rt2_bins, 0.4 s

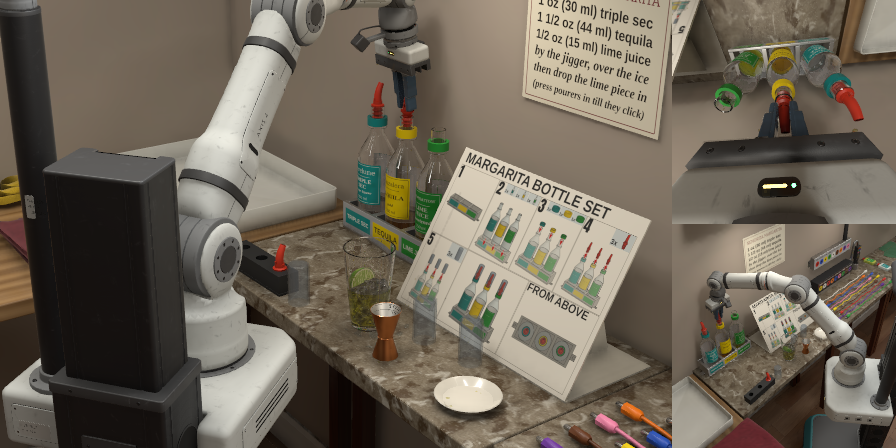R 721 -135 300, 13 -8 -99, 60 80 1, 15. Base. Camera -1195 -640 865, 88 30 -38, 32 -95 0

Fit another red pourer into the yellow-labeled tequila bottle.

0 128 128 110 128 128 128 254 128 128 128
